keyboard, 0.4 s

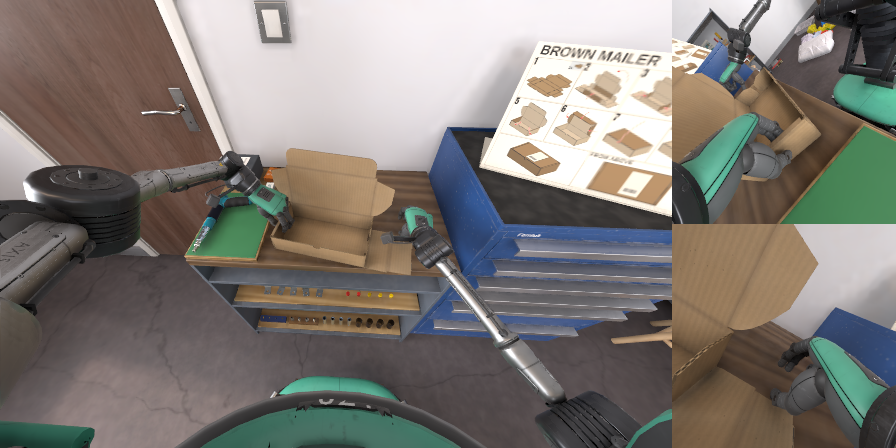R 209 546 460, -5 89 45, 17 -44 88, 36, tips 16 24 124, 23 74 125, 6 75 126, -10 40 66, -21 39 60. L -179 535 451, 7 100 3, -93 5 35, 3, tips 17 -47 121, 23 -66 125, 7 -65 124, -10 -43 56, -22 -41 51. Base. Head 3 45. Camera 1350, 0 76 65, 100 0 0

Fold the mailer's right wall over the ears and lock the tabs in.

R> a1 r1 s36 e6 z8 thumb -1 -4 1 L> x3
